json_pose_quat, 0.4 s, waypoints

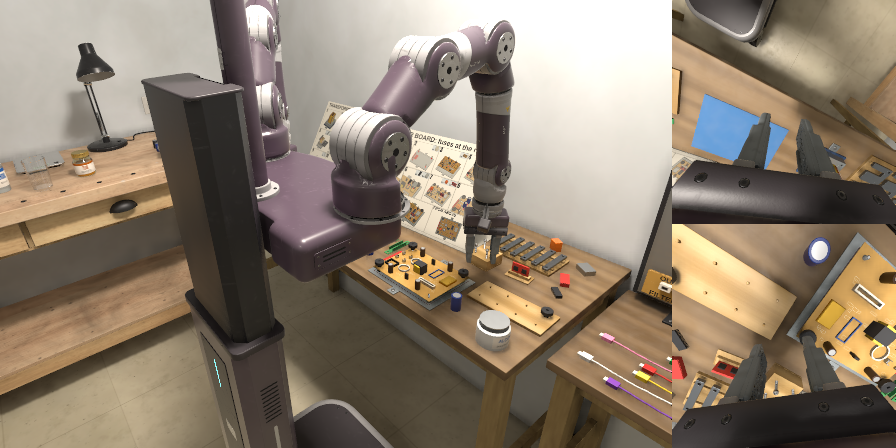R 424 -174 89, -1 1 -100, -67 74 1, 45. L 240 422 157, 0 -1 -100, -29 96 -1, 33. Base. Camera -385 -696 678, 52 71 -47, 79 -61 -5
{"right": {"position": [0.424, -0.174, 0.089], "rotation": [0.001, 0.361, -0.933, -0.004], "gripper": 0.045}, "left": {"position": [0.240, 0.422, 0.157], "rotation": [0.003, 0.148, -0.989, 0.003], "gripper": 0.033}, "base": [0.000, 0.000, 0.000]}

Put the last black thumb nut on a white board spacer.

{"right": {"position": [0.433, -0.334, 0.079], "rotation": [0.006, 0.156, -0.988, 0.001], "gripper": 0.048}}
